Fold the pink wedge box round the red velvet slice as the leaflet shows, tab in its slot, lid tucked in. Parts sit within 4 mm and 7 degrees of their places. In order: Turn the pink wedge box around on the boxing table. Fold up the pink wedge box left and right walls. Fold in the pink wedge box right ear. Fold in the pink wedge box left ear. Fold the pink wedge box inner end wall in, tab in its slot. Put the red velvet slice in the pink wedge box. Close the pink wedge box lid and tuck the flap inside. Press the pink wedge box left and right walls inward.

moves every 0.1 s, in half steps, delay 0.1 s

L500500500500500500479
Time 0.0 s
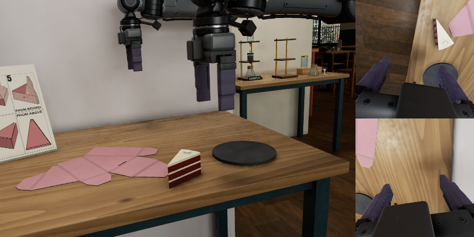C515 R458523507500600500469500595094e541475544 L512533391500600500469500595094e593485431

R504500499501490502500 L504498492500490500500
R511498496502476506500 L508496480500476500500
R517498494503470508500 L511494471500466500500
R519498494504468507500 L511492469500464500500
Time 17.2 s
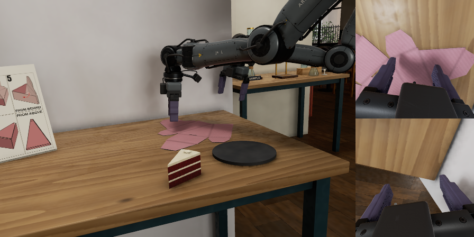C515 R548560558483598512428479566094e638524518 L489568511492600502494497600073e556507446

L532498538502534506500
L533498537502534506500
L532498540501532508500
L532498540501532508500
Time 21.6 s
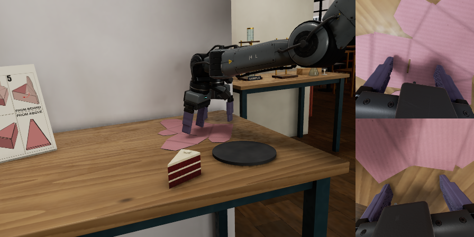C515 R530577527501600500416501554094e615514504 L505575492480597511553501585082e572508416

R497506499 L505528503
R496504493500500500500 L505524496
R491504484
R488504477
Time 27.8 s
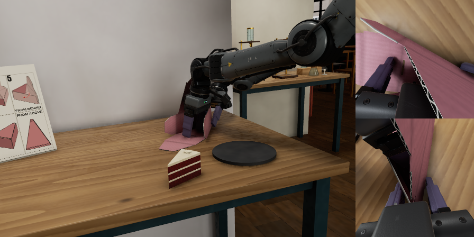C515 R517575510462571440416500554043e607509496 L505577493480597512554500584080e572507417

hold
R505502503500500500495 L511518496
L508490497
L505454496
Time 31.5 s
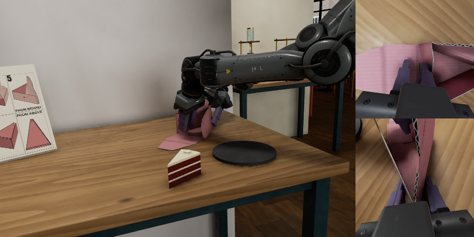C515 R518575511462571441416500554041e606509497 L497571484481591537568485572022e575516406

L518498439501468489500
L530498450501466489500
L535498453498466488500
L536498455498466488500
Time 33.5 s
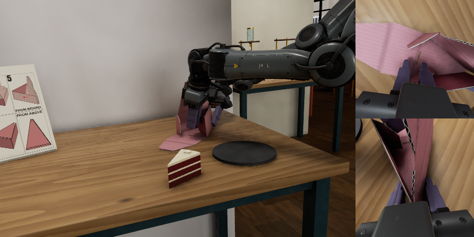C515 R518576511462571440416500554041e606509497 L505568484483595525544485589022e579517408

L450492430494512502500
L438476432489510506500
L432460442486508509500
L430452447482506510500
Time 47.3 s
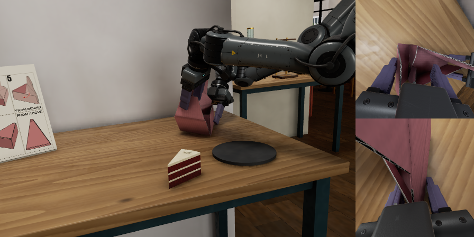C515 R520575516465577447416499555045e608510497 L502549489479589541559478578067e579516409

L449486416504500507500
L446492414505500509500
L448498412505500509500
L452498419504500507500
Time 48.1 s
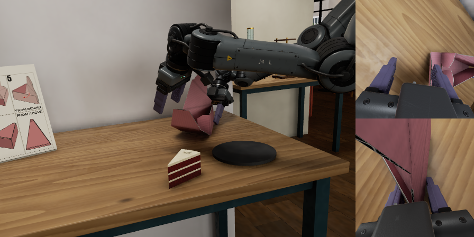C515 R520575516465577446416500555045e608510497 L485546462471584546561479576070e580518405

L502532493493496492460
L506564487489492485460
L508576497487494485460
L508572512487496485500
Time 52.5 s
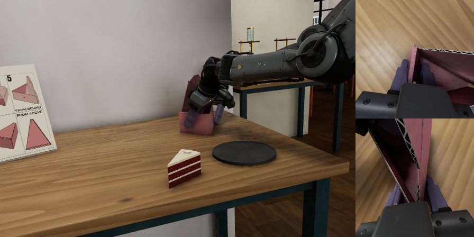C515 R520576516465577447417500555045e608510497 L502571497458586529551496586027e572515404

L501500502
hold
hold
hold
L501500502500500500494
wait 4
L501500504502500499494
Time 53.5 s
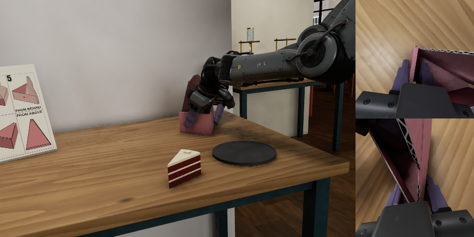C515 R520576516465577447417500555045e608510497 L502571497458586529551496586024e572515404

hold
L503500503500500500494
hold
L504500507500502500495
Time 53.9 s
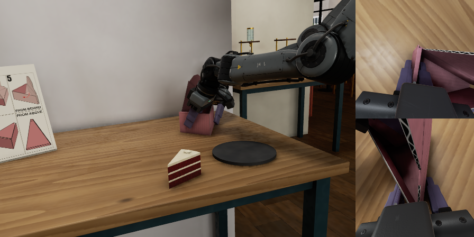C515 R521576516465577447417500555045e608510497 L502571497458586529550496586014e572515404

hold
L504498507502500499496
L504498507502500499504
hold
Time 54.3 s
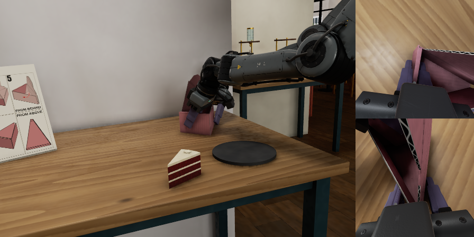C515 R521576516465577447417500555045e608510497 L502571497458586529551496586013e572515404

L504500505502502499500e495498497
L503502503506504498500
L500504500
L499508498498500501504
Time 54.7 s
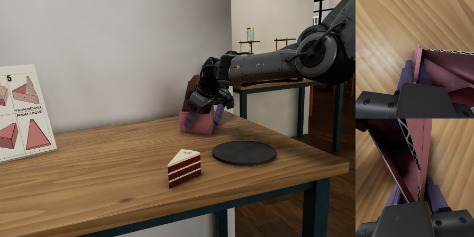C515 R521576517465577447417500555045e608510497 L502571497458586530551495586013e572515403

L497510499493496504500
L494512496490492508500
L490514495489490510500
R498500494499498503500 L487516494487490511500
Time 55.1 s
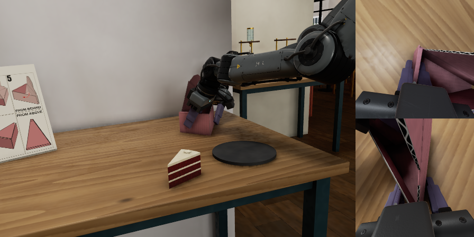C515 R520576516465577447417500555045e608510497 L501571496456586527550498587012e571514404

L487516494488490508500
L492516494491492505504
hold
hold
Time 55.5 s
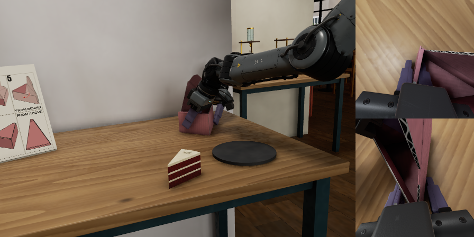C515 R520576516465577447417500556045e608510497 L500572496451585521547506588013e569512405

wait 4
R502500493500498500510 L497516497
R502500493500498500503 L497520497
hold
L496518495496496501504
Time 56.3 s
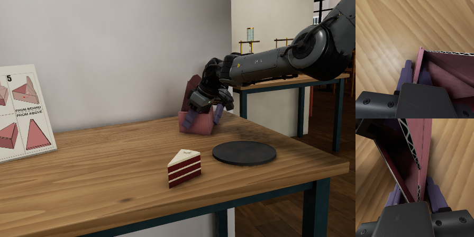C515 R520576517465577447417500556045e608510497 L499572496451584520546506588014e569512405

L498524494496496501504
L498532494
L500536494496496501504
R505500496498498501500 L502536493
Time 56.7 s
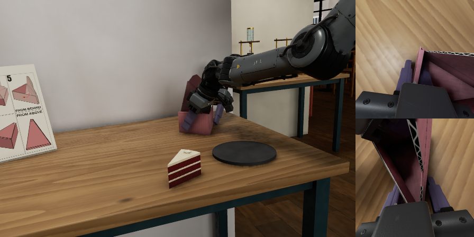C515 R520576516465577447417500556049e608510497 L499574496450584520546506588015e569512406

L502534493
hold
hold
hold
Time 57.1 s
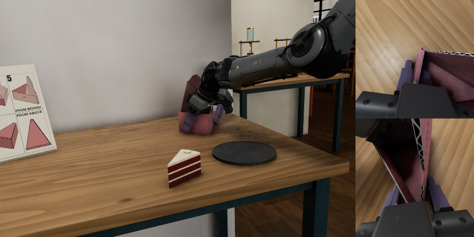C515 R520576516464577447417500555049e608510497 L499575496451585520546506588014e569511407

hold
hold
R505502496500498500540 L502530493497496503513
R505502496500498500540
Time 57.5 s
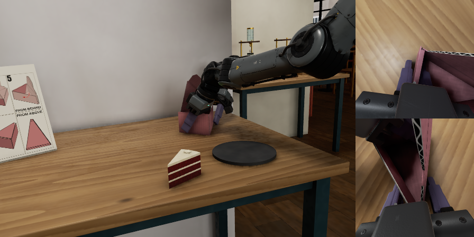C515 R520576516464577447417500555049e608510497 L499575496451585520546506588013e569511407

R505502496500498500540
R505502496498498501540
R505502496497498499540
R503500501499500498531
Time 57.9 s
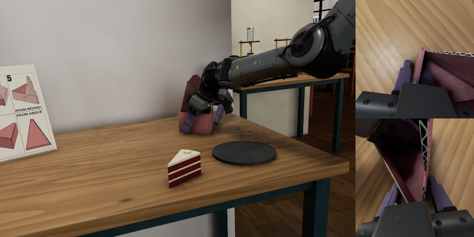C515 R520576516464577447416499555056e608510497 L499575496451585520546506589019e569511408

hold
R504500501
hold
hold
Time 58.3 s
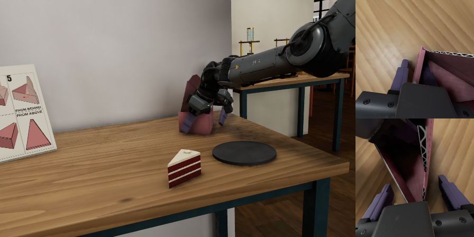C515 R520576516465577446416500555090e608510497 L499576496452586518546507589026e569511408

L501522496
L501514496
R500480500500498500500 L501510496
R494444500499496503500
R485420501496498501500
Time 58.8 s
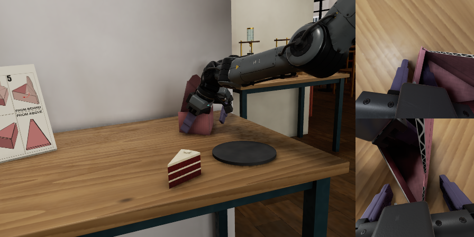C515 R520572516465577446416500554094e607509497 L499575496451586518545507589026e569511408

R482416502497502499500
R471424501503508497500
R458440499510520491500
R451454497513528487500
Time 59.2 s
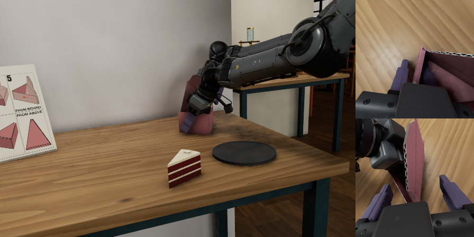C515 R514554516464577448418500558094e601504491 L499575496451585518545507589026e569511408

R451464497515530487500
R453474505513528489500 L503512497
R452482520510522492500
R451496537507512496500
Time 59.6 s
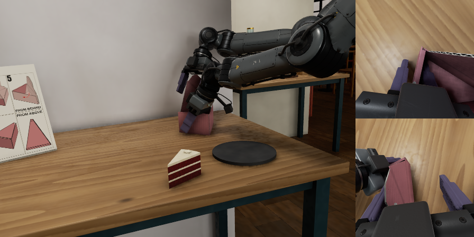C515 R502547517462585464433501574094e601503492 L499575496451585518545508589026e569511408

R451510550
R459526549500502500500
R469538540
hold
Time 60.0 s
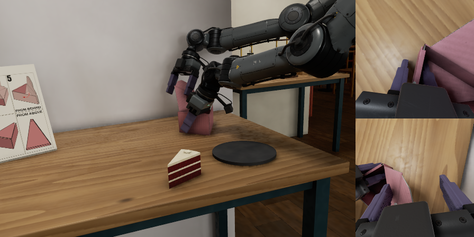C515 R492550527462587467436501577094e595492507 L499575496451585518545508589026e569511408

R506486494
R521456474
R526444470
R523452475
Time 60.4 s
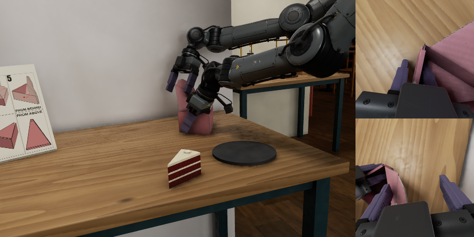C515 R494545525462587468436500577094e595492507 L499575496451585518545508589026e569511408

R514476485
R506494494
hold
hold
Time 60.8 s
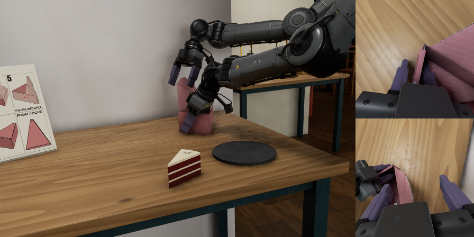C515 R496540523462587468436500577094e596496501 L499575496451585518545508589026e569511408

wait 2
R503504497
hold
R503502497
hold
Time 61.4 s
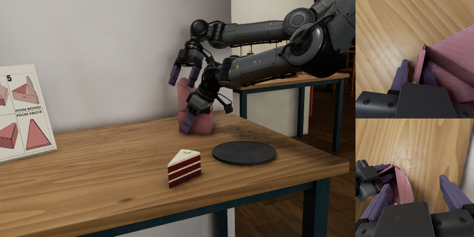C515 R496541523462587468436500577094e596496501 L499575496451585518545508589026e569511408

hold
R502502499500500500460 L508480493503504501500
R502502499500500500460 L514454491503506501500
R501502497500500500460e500496513 L506458494
Re500492525 L500484500501502502500
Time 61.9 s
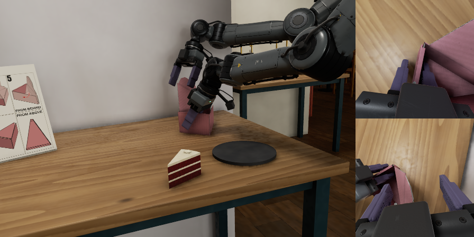C515 R496541523462587468436500577094e596496500 L501570494451585519547507588026e569513404

R499498504e500488532
R501498502500500500460e498484532 L501500502
R500500500500500500469e499482536
Re500482538
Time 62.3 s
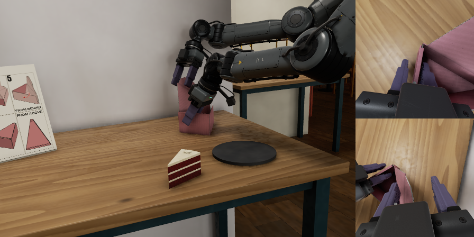C515 R496541523462587468436500577056e596494507 L501568494451585520548507588026e569513403

Re497478537
Re497476537
Re497472537
Re498472532
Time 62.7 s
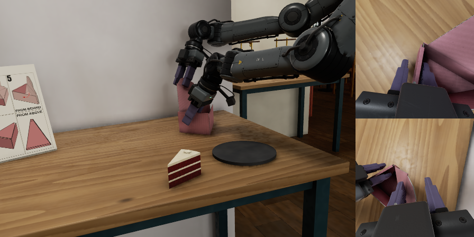C515 R496541523462587468436500577039e596490515 L501568495451585520548507588026e569513403

Re497470528
R502500499e496470527
Re495470523
Re494470519
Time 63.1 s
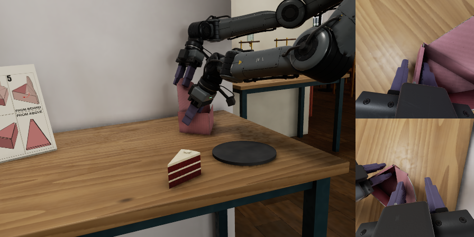C515 R496541523462587468436500577039e596483521 L501568494451585520548507588026e569513403

Re492472515
Re494472515
R500500500
Re492474507
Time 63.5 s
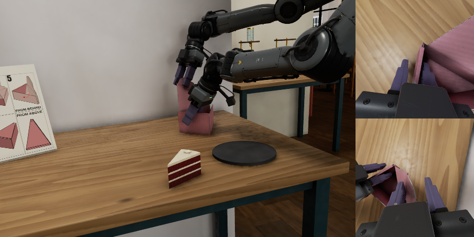C515 R496541523462587468436500577039e594477525 L501568495451585520548507588026e569513403

hold
Re494474506
hold
Re495482504
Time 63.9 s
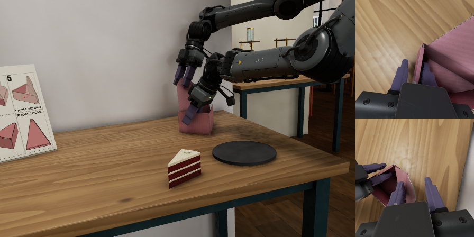C515 R496541522462587468436500577039e593472526 L501568494451585520547507588026e569513403

hold
Re496484508
R500498500 L500498500
R503470495 L509468497504502494500
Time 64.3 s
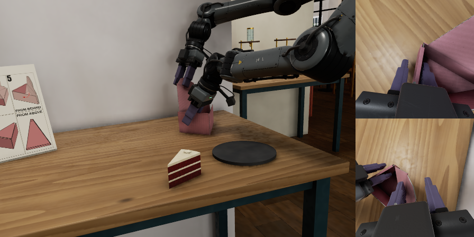C515 R496541522462587468436500577039e593469527 L501568494451585520548507588026e569513403

R503438482498498501500e510482530 L520430489509504489500
R503444451496494499500e511486520 L520430458508492487500
R505474418494490500500e505514503 L515450424506478487500
R507506399492488501500e503532489 L515472400505470490500
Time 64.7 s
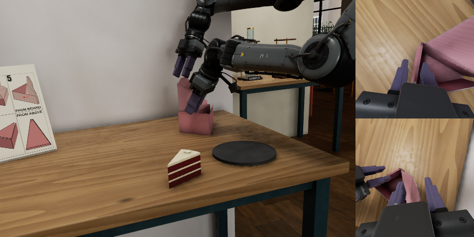C515 R496531518462586466434501575039e595467532 L504557491456587524547499588026e572517399

R506522397492488503500 L517482393505466490500
R506530403492488503500 L516488396505464490500
R505536406492488503500 L512490397505464490500
R505538406492488501500 L514494394505464490500
